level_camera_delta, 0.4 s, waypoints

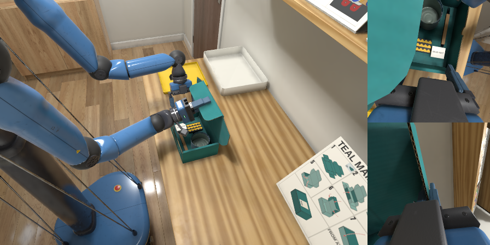R 85 638 673, 93 -25 28, -24 -97 -7, 8. L -11 770 778, 13 90 -41, -96 0 -29, 94. Base. Camera 867, -1 75 66, 100 2 0

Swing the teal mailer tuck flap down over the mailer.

R500492499495500518537 L500507500500500500499 B500500500
